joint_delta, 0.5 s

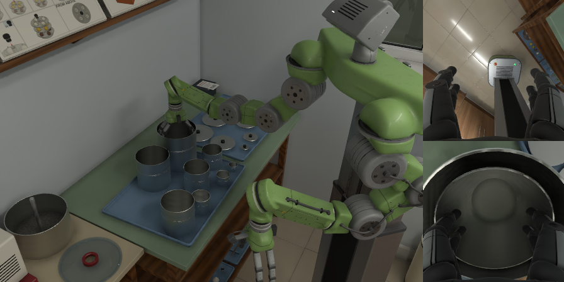R joints 54 36 29 32 140 119 -100, 422 -662 145, 1 0 -100, -99 -11 -1, 116, tips 18 -66 147, 18 66 147, -18 65 147, -18 -63 148. L joints -8 -59 96 79 110 160 -152, 355 158 228, 0 0 -100, 0 -100 0, 126, tips 18 74 147, 18 -74 147, -18 -74 147, -18 74 147. Torso joints 786. Base. Camera 696 875 1177, -23 -80 -56, -96 27 1

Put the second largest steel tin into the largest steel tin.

R499498499502500498502483t500507501i500490502m500489502r500508501 L500500501500500500500500 B500500500
